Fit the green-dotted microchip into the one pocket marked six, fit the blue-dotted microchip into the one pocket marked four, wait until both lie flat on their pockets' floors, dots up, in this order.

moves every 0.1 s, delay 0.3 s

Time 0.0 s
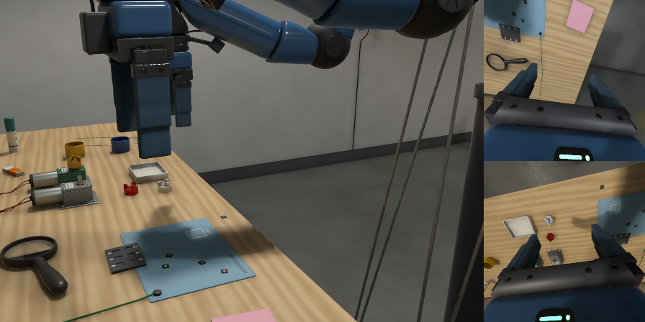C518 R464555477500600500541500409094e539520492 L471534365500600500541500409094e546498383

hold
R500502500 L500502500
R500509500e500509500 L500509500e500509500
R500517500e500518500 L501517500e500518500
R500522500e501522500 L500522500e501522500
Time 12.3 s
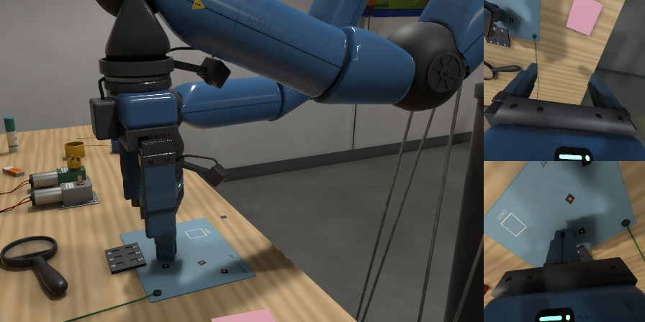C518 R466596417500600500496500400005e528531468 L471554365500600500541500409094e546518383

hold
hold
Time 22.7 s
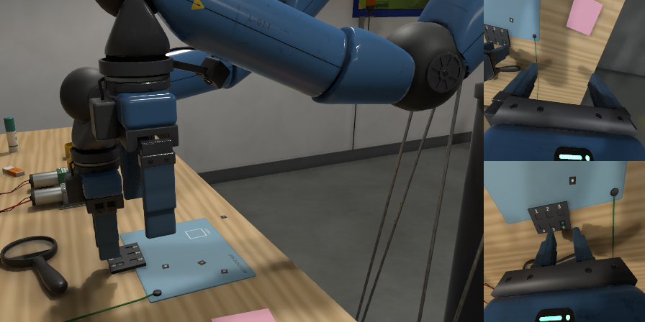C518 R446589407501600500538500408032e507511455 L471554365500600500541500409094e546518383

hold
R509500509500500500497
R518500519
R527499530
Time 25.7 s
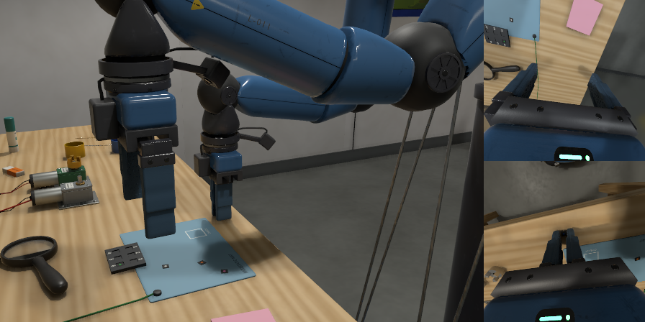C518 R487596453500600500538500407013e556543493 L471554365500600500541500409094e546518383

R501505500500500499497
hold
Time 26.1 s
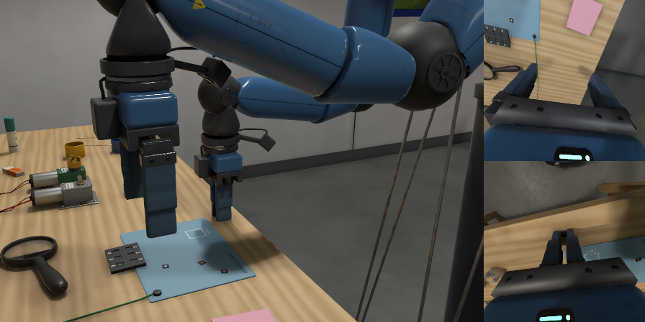C518 R487597453500600500538500407013e556543493 L471554365500600500541500409094e546518384

hold
hold
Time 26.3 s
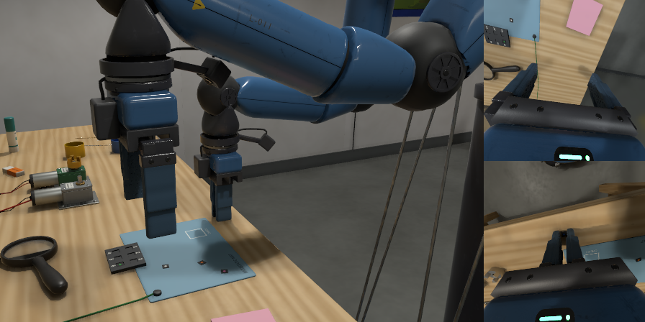C518 R487597453500600500538500407013e556543493 L471554365500600500541500409094e546518383

R501505500500500500497
hold
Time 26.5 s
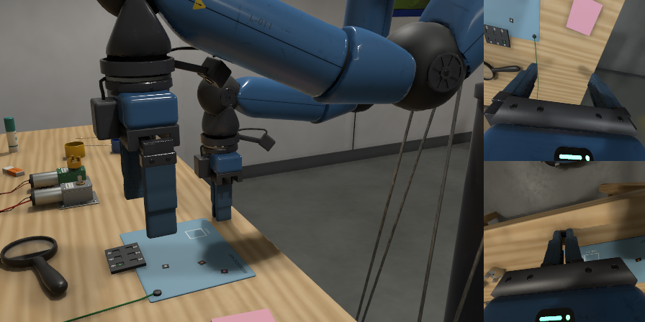C518 R487597453500600500538500407010e556543493 L471554365500600500541500409094e546518383

hold
hold
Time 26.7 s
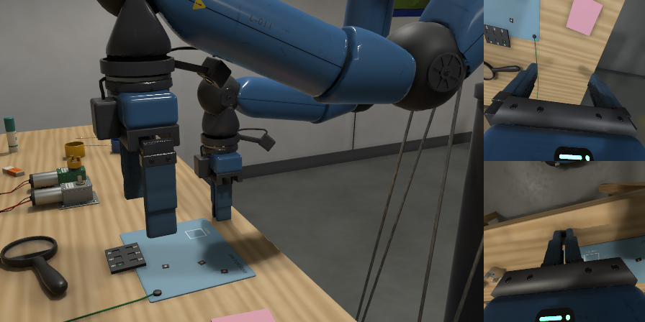C518 R487597453500600500538500407010e556543493 L471554365500600500541500409094e546518383

hold
hold
hold
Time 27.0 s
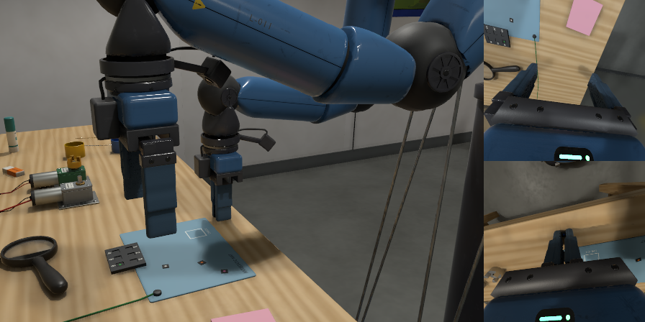C518 R487597453500600500538500407009e556543493 L471554365500600500541500409094e546518383

R501504500
hold
R501503500
hold
R501502500
R501501500
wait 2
R501496500
R499491499
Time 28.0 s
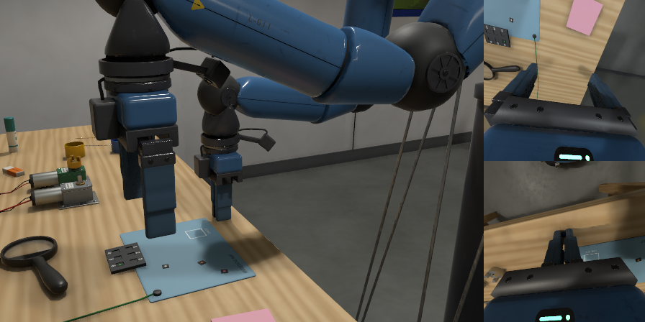C518 R487597453500600500538500407009e556543493 L471554365500600500541500409094e546518383

R491488492
R481487484500499499500
R473489478
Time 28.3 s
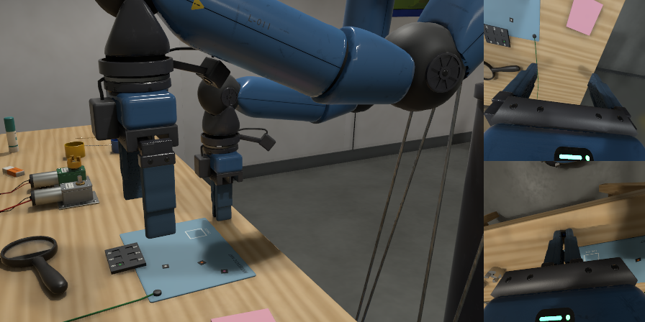C518 R487596453500600500538500407009e556543493 L471554365500600500541500409094e546518383

R468493474501500499500
R467495472
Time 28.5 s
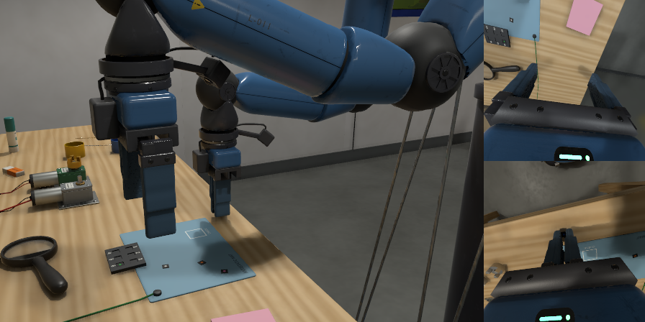C518 R485593452500600500538500407009e554542492 L471554365500600500541500409094e546518383

R467496471500500499500
R468498472500500499500
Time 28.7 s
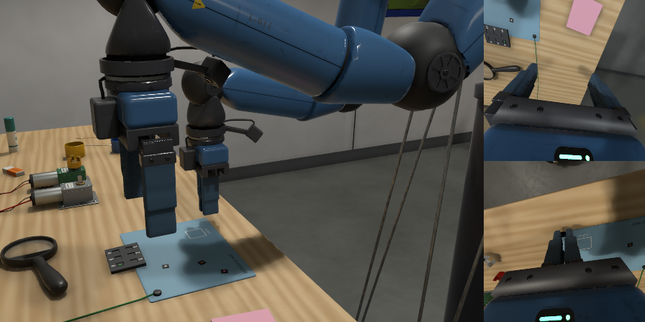C518 R480591447501600500538500408009e547541488 L471554365500600500541500409094e546518383

R467498473500500499500
R467499472500500499500
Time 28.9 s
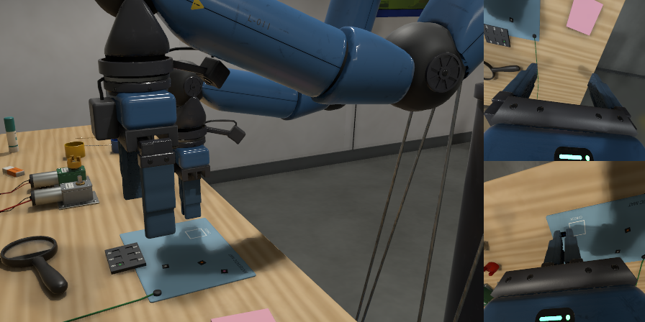C518 R472590441502600501538500408009e539539482 L471554365500600500541500409094e546518383

R468500472500500499500
R472502476
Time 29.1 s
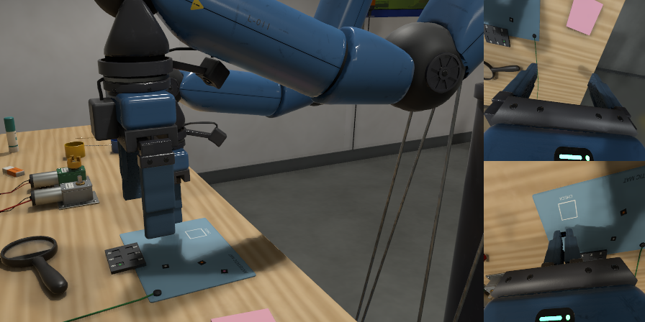C518 R465590434503600501538500408009e530535476 L471554365500600500541500409094e546518383

R478503482500500500500
R486503489500500500500
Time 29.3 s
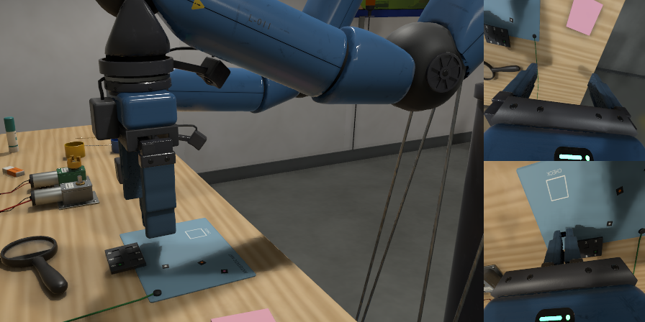C518 R457589428504600502538500408009e522529471 L471554365500600500541500409094e546518384

R494502495
R498501499
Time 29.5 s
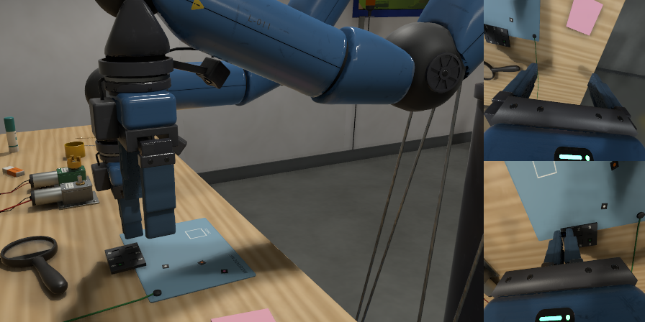C518 R452590423505600502538500408009e514522465 L471554365500600500541500409094e546518384

hold
R500499500
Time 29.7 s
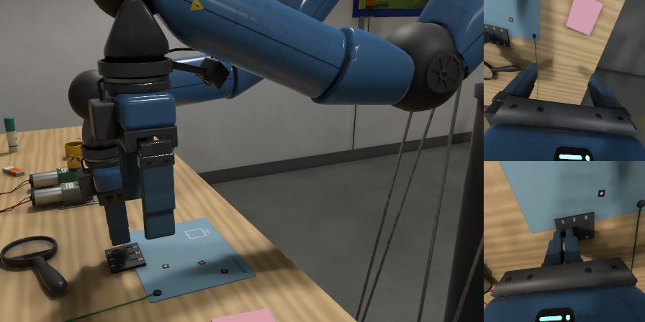C518 R447591419506600502538500408009e510517462 L471554365500600500541500409094e546518383

hold
R500501499
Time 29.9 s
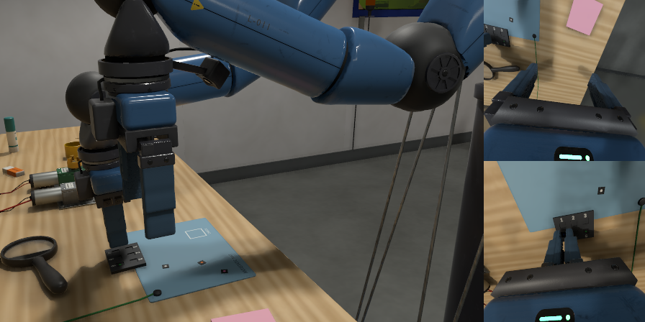C518 R447591419506600502538500408009e509517461 L471554365500600500541500409094e546518383

R496506498
R493510497
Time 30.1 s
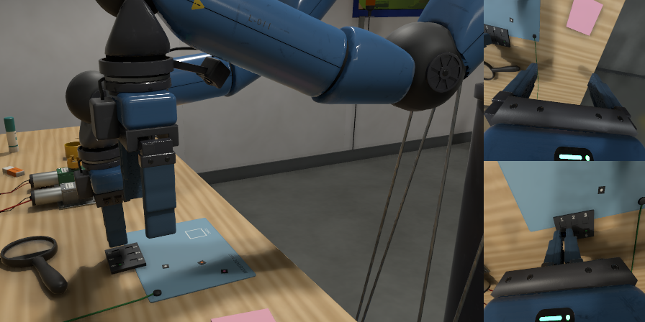C518 R447591419505600502538500408009e509517461 L471554365500600500541500409094e546518383

R496508499
R499504500
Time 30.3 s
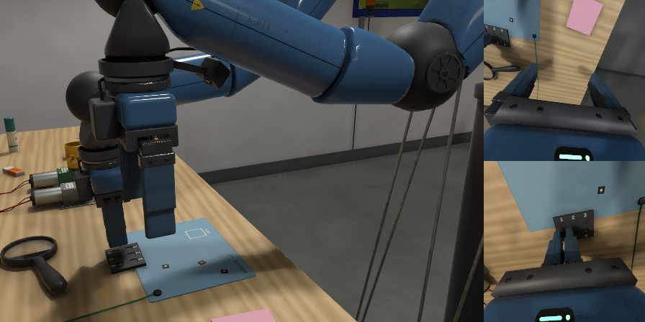C518 R447591419505600502538500408009e509517461 L471554365500600500541500409094e546518383

R500503500
R500502500
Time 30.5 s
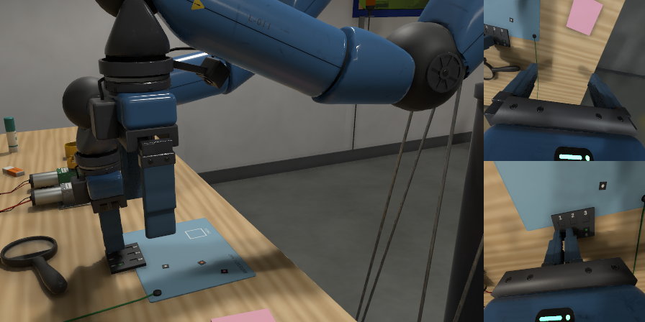C518 R445594418505600502538500408009e506513460 L471554365500600500541500409094e546518383

R501501500
hold
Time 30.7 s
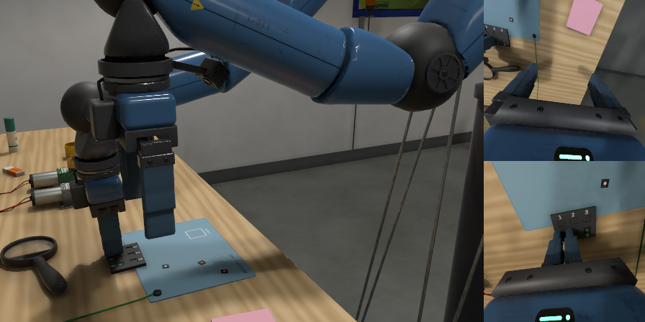C518 R445595418505600502538500408009e506512459 L471554365500600500541500409094e546518383

R501501500500500499500
hold
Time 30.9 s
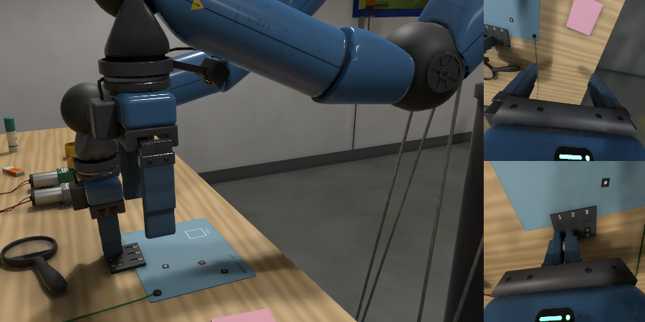C518 R445595418505600502538500408009e505512459 L471554365500600500541500409094e546518383

hold
R500500500
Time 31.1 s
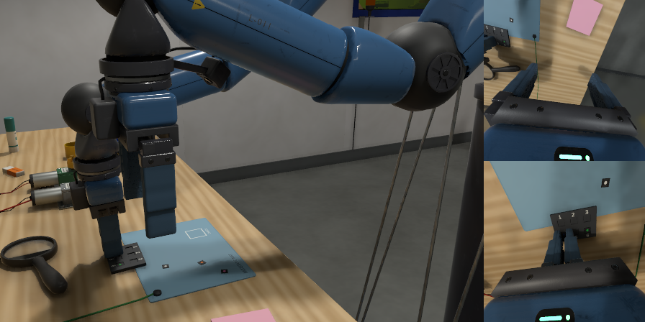C518 R445595418505600502538500408009e505512459 L471554365500600500541500409094e546518383

R500499500
hold
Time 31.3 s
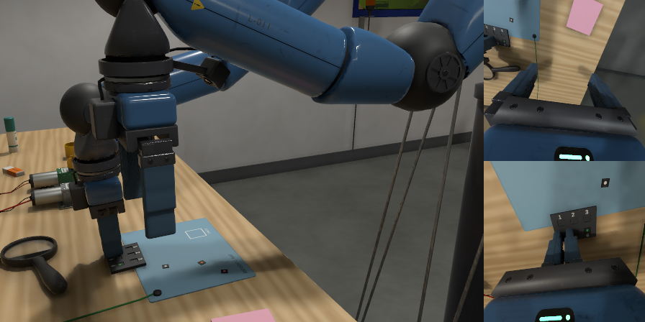C518 R445595418506600502538500408009e505511459 L471554365500600500541500409094e546518383

hold
R501501501
hold
R501501500
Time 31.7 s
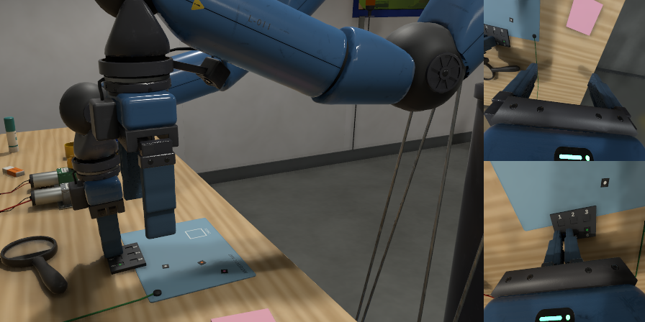C518 R445595418506600502538500408009e505512459 L471554365500600500541500409094e546518383

hold
hold
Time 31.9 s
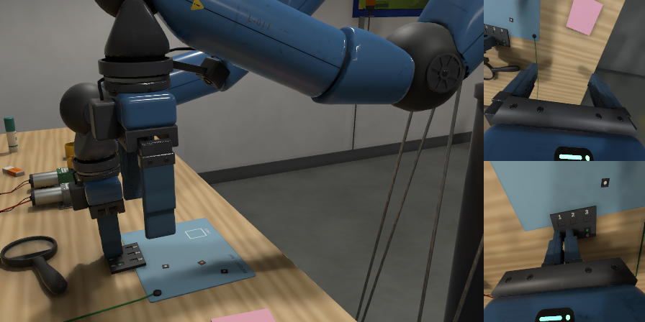C518 R445595418506600502538500408009e505512459 L471554365500600500541500409094e546518383

R500500500
R500499500499500499500
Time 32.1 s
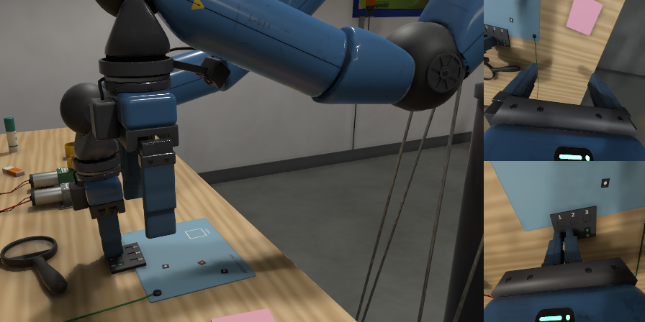C518 R445595418506600502538500408009e505512459 L471554365500600500541500409094e546518383

hold
R500499501500500500500
R501500500
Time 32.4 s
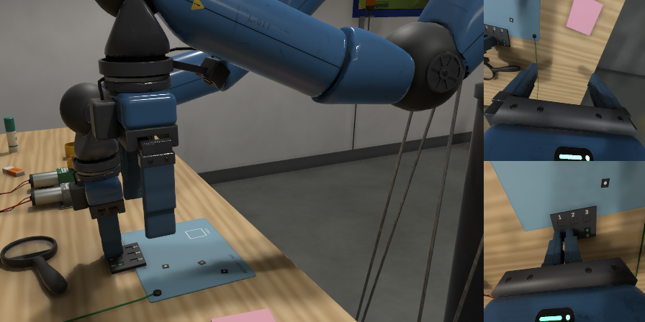C518 R445595418506600502538500408009e505512459 L471554365500600500541500409094e546518383

R501502500
hold
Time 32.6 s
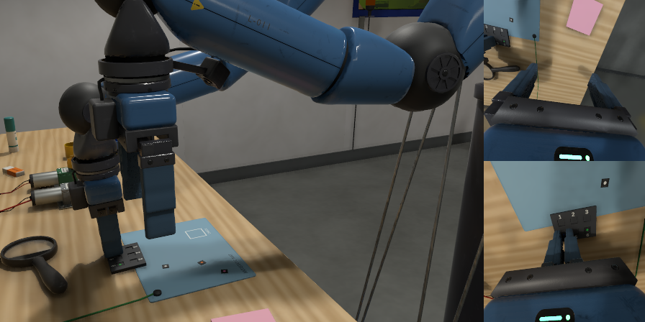C518 R445595418507600501538499408009e505511459 L471554365500600500541500409094e546518383

hold
hold
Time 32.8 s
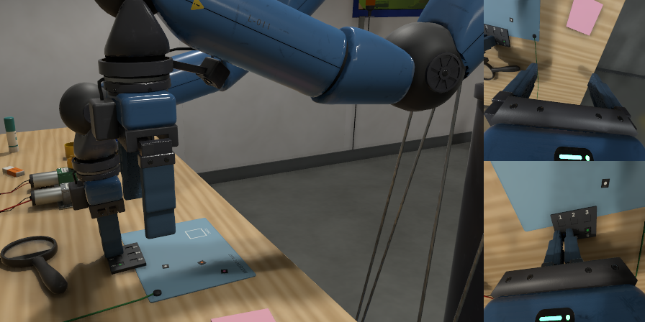C518 R445595418507600502538499408009e505512459 L471554365500600500541500409094e546518383

R500501500500500500495
R500501500500500500506
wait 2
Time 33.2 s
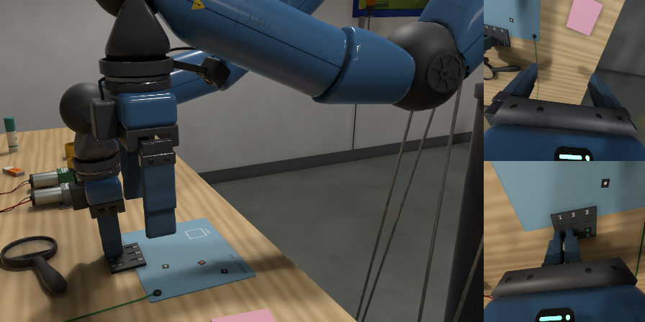C518 R445595418506600502538499408009e505511459 L471554365500600500541500409094e546518383

hold
hold
hold
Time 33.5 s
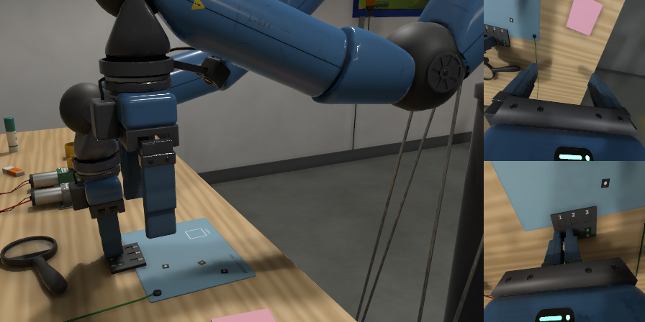C518 R445595418506600502538499408009e505511459 L471554365500600500541500409094e546518383

R501500500
R501497500
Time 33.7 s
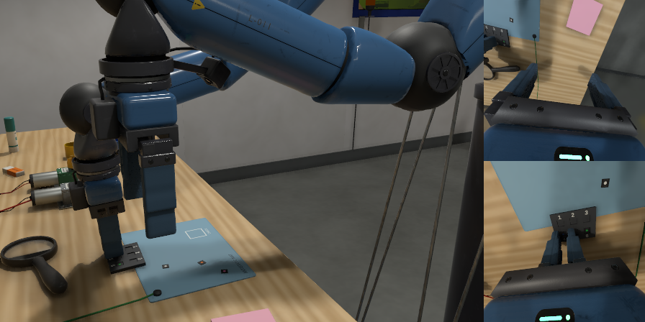C518 R445595418506600502538499408015e505511459 L471554365500600500541500409094e546518383

R500491500500500500540
R497477499499500501540
R496464499499500503540
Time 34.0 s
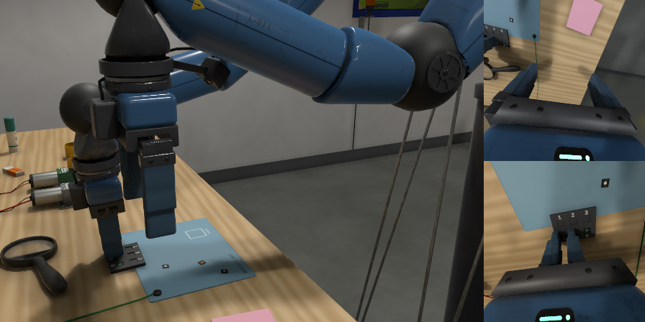C518 R445595418506600502538499408015e505512459 L471554365500600500541500409094e546518383

R496462499499500504540
R495465498499500504540
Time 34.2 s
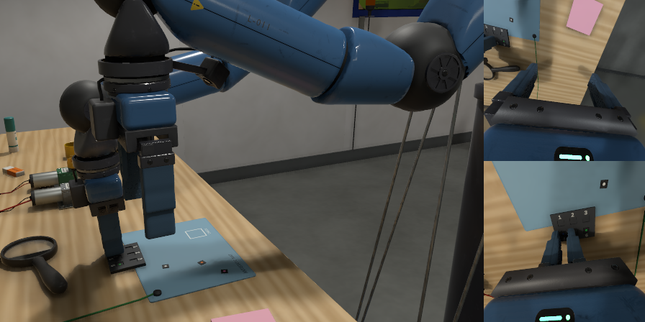C518 R445593418506600502538499408015e506513460 L471554365500600500541500409094e546518383

R496476498500500502528
R497487499
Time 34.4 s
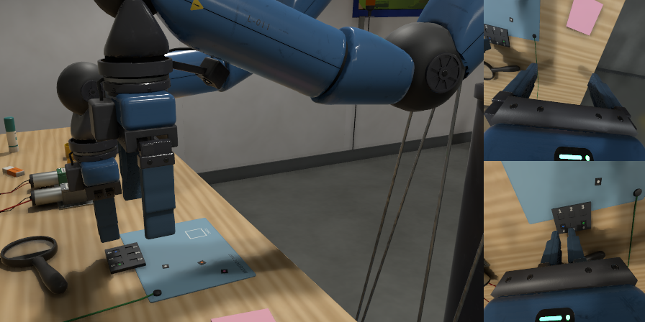C518 R444586418504600501538499408023e508516461 L471554365500600500541500409094e546518383

R499495499500500500500
hold
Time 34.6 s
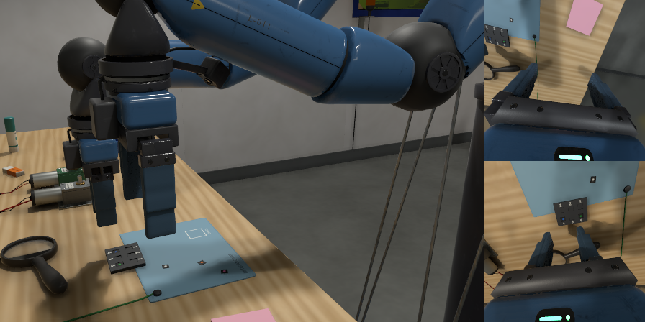C518 R443578418501600500538499408052e509517462 L471554365500600500541500409094e546518383

hold
hold
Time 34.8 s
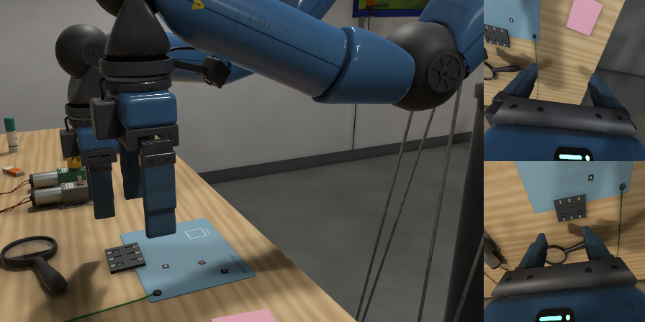C518 R442575417501600500538500408066e509516461 L471554365500600500541500409094e546518383

hold
hold
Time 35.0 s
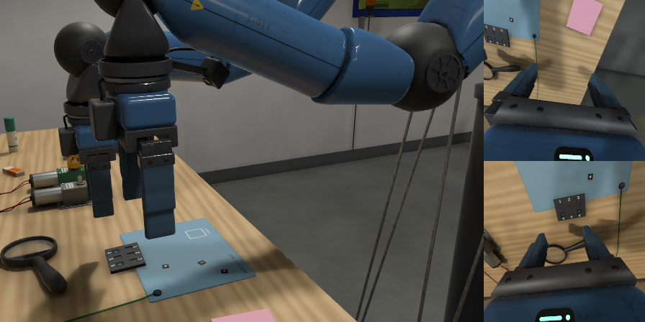C518 R442574417500600500538500408066e509517461 L471554365500600500541500409094e546518383

hold
hold
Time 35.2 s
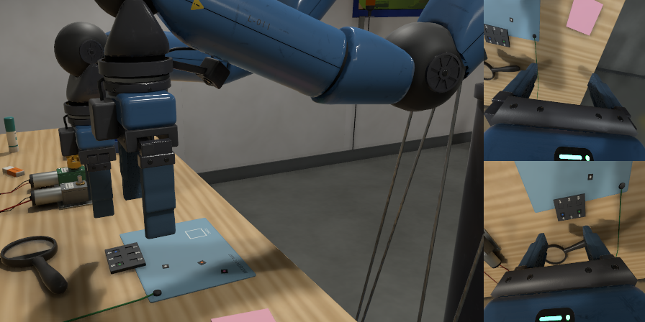C518 R442574417500600500538500408066e509517461 L471554365500600500541500409094e546518383

hold
hold
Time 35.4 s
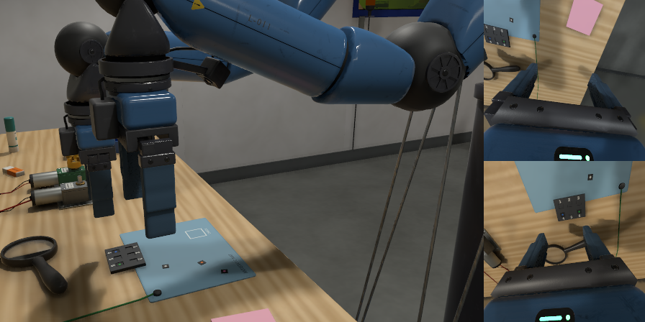C518 R442574417500600500538500408066e509517461 L471554365500600500541500409094e546518383

hold
hold
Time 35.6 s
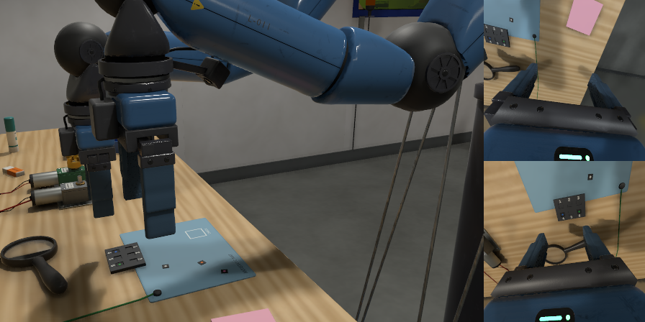C518 R442575417500600500538500408066e509517461 L471554365500600500541500409094e546518383

hold
hold
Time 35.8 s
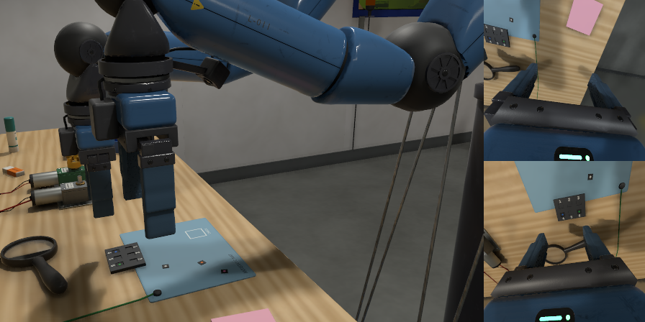C518 R442574417500600500538500408066e509517461 L471554365500600500541500409094e546518383

hold
hold
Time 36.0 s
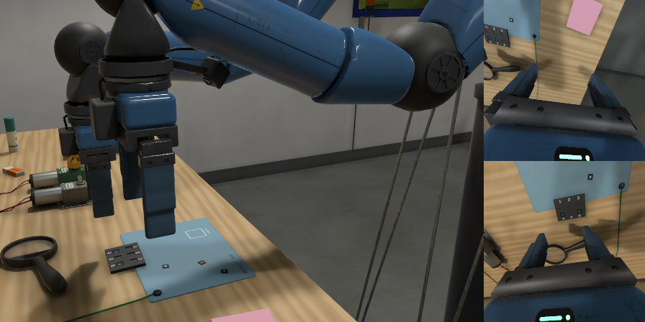C518 R442574417500600500538500408066e509517461 L471554365500600500541500409094e546518383

done
